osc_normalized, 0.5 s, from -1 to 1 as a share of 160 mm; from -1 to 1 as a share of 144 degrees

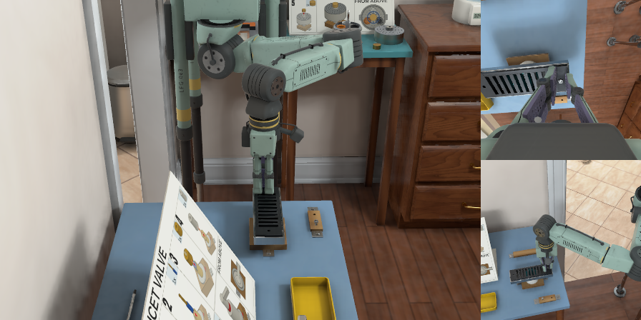R 690 128 910, 0 0 -100, -100 5 0, 16. Base. Camera 1890 156 1674, -86 -6 -51, -6 100 -1

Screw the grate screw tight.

[0.037, 0.022, 0.000, 0.001, -0.001, 0.434, 0.74, 0.000, 0.000, 0.000]
